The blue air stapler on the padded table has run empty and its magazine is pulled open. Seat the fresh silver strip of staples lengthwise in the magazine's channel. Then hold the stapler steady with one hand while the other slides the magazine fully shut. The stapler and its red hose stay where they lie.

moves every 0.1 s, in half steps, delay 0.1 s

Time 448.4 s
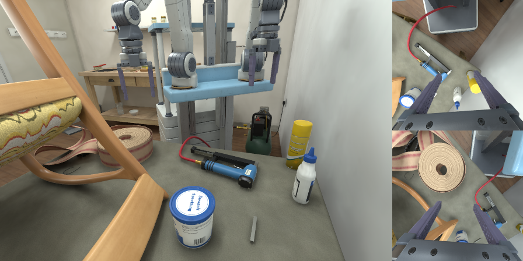C525 R454542408500600500594500533080e485438460 L562535414500600500594500533080e573439479

hold
L497506489498502501500
L491516469496506499493
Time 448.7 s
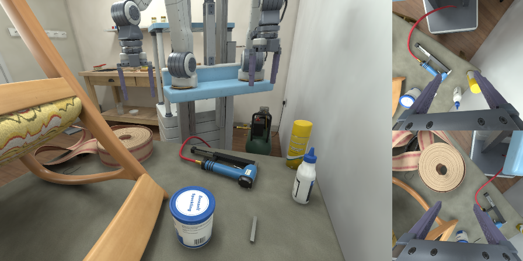C525 R454542408500600500594500533080e485438460 L562536414500600500594500533080e573439479

L482532441490512501500
L476548415485518500495
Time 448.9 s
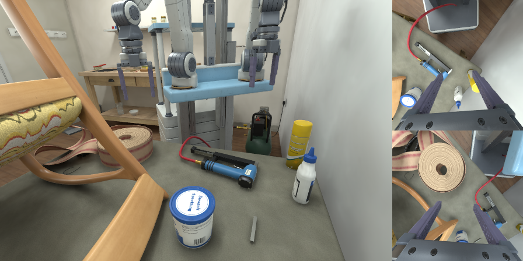C525 R454542408500600500594500533080e485438460 L562537412500600499595501531073e573440478

L470558396484524501500
L468564387481526500495
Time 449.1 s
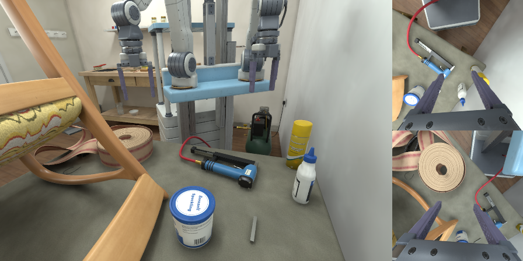C525 R454542408500600500594500533080e485438460 L559542402499600494597502525068e571442469

L466564383479526500500
L466564381479526500495
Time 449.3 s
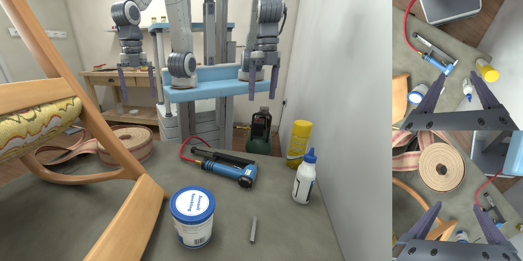C525 R454542408500600500594500533080e485438460 L556547393499599489598503517063e569445462

L466564381479526500500
L466564381480526502495
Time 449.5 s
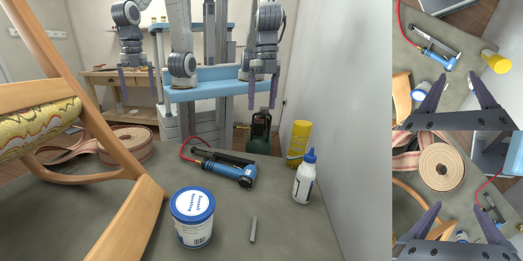C525 R454542408500600500594500533080e485438460 L553553383498599484599504510058e567450454

L464566381480526502500
L464566381480526502495
